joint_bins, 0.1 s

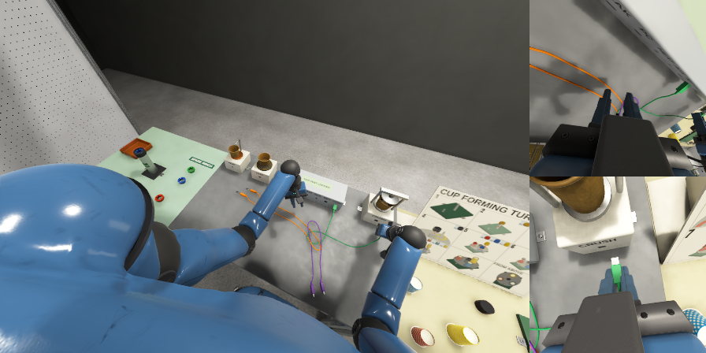R joints 14 10 94 6 -77 -13, 586 -315 50, 46 -1 -89, -2 -100 0, 15. L joints -10 22 86 17 -105 39, 551 66 82, -2 -29 -96, 41 -88 26, 26. Torso joints 745. Base. Camera 100 31 815, 57 26 -78, 41 -91 0

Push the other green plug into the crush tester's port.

124 130 122 126 131 131 0 128 128 128 128 128 128 70 128 128 128 128
